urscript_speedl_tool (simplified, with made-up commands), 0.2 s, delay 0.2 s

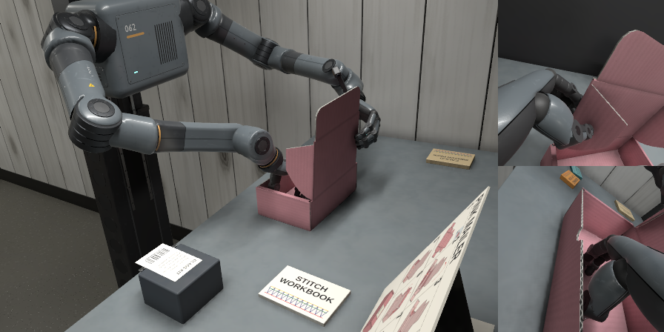R 56 608 1070, 1 100 0, 85 -1 53, 55, tips 16 9 124, 27 80 125, 6 82 124, -16 84 121. L 229 463 1107, -54 47 -70, -79 0 61, 19, tips 17 -28 123, 25 -63 124, 6 -62 124, -14 -61 121. Base. Camera 627, -4 43 90, 100 8 0

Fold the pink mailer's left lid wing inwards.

right: speedl(in_tool([0.000, 0.000, 0.000, 0.00, 0.00, 0.00]), a=5)
right: rq_move(109)
right: set_thumb([0.000, 0.000, 0.000])
right: set_index([0.000, 0.000, 0.000])
right: set_middle([0.000, 0.000, 0.000])
right: set_ring([0.000, 0.000, 0.000])
left: speedl(in_tool([-0.051, -0.014, -0.099, 0.00, 0.00, 0.00]), a=5)
left: rq_move(164)
left: set_thumb([0.000, 0.030, 0.000])
left: set_index([0.003, -0.030, 0.000])
left: set_middle([0.000, -0.031, 0.000])
left: set_ring([-0.005, -0.037, -0.002])
set_base([0.000, 0.000, 0.00])
